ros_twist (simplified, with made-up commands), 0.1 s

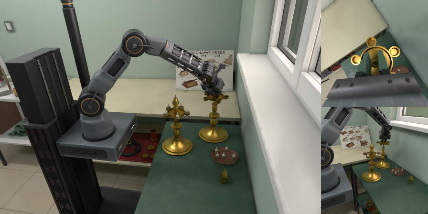R 589 285 262, 24 58 -78, 92 -39 0, 20. Base. Camera 579 -804 757, -22 85 -47, 97 22 -6

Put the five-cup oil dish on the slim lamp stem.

twist: {linear: {x: 0.001, y: 0.002, z: -0.025}, angular: {x: 0.00, y: 0.00, z: 0.00}}
gripper: {position: 0.000}
cmd_vel: {linear: {x: 0.000, y: 0.000}, angular: {z: 0.00}}
